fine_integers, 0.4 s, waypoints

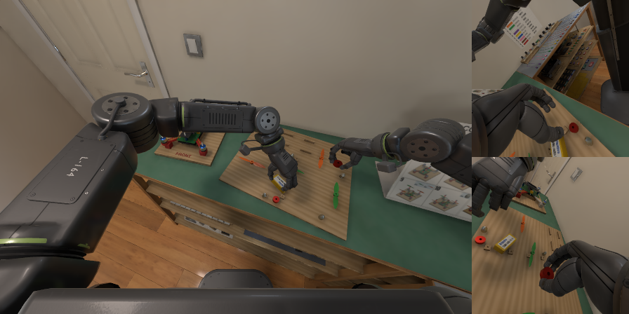R 431 -322 173, 1 0 -100, 87 49 0, 18, tips 13 25 104, 20 55 105, 5 56 105, -8 34 48, -18 34 44. L 382 -132 140, -1 1 -100, 67 74 0, 35, tips 12 -16 104, 20 -63 105, 5 -63 105, -8 -34 55, -18 -34 49. Base. Head 0 50. Camera 130 -3 562, 64 0 -77, 0 -100 0
43131,-32221,17257,15877,27036,14,1787,1291,2477,10417,1995,5486,10507,517,5563,10466,-823,3406,4793,-1820,3423,4353,38243,-13200,14032,-11259,-29201,-23,3472,1245,-1582,10450,2026,-6281,10523,527,-6346,10507,-837,-3408,5518,-1850,-3366,4917,0,0,0,16,8709

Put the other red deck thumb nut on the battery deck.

42724,-31910,17254,15651,27280,51,297,1391,3579,10114,1893,4863,10340,515,5027,10276,-833,3373,4851,-1794,3427,4353,38086,-14868,5875,-12113,-28986,16,3443,1256,-1563,10451,2023,-6286,10521,524,-6351,10504,-838,-3411,5530,-1800,-3337,4830,3,13,1,13,8708
